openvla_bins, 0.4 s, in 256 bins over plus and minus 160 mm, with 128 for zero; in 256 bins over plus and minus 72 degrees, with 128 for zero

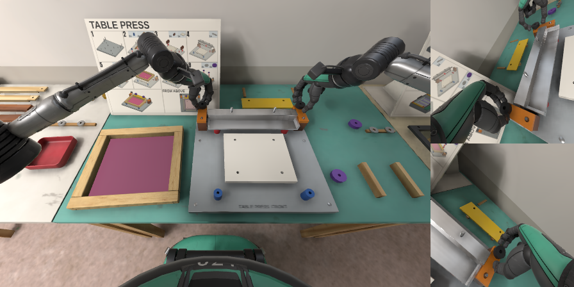R 287 -132 525, 0 59 81, -13 -80 58, 36, tips 14 22 124, 23 72 125, 6 72 125, -10 40 66, -22 39 59. L -46 -134 528, -1 57 82, -65 62 -44, 19, tips 14 -30 124, 23 -66 125, 6 -62 124, -10 -43 56, -22 -41 51. Base. Head 0 46. Camera 442, 0 -57 -82

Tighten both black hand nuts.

128 127 128 128 87 70 93 128 128 128 128 128 128 128 128 128 128 128 128 128 128 128 128 128 128 128 128 128 10 128 128 128 128 128 128 128 128 128 128 128 128 128 128 128 128 128 128 128 128
